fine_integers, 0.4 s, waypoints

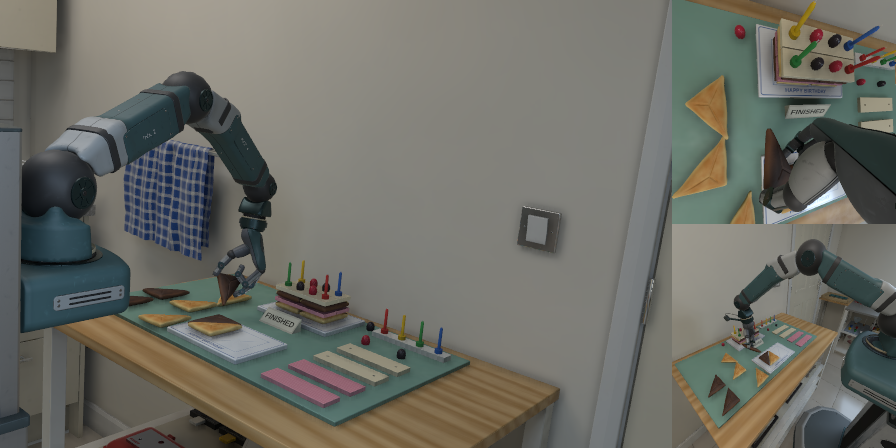R 588 190 104, -55 40 -73, 42 -63 -66, 34, tips 16 13 125, 15 80 126, 6 44 71. Base. Camera -469 -996 572, 76 63 -19, 65 -75 10
58801,18977,10354,-23241,-8196,5544,3352,1569,1315,12462,1512,7957,12557,613,4379,7122,0,0,0

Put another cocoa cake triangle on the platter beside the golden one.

56856,15045,10226,-24568,-2104,6358,3073,1599,1545,12455,1528,7768,12550,610,4373,7200,-4,0,1
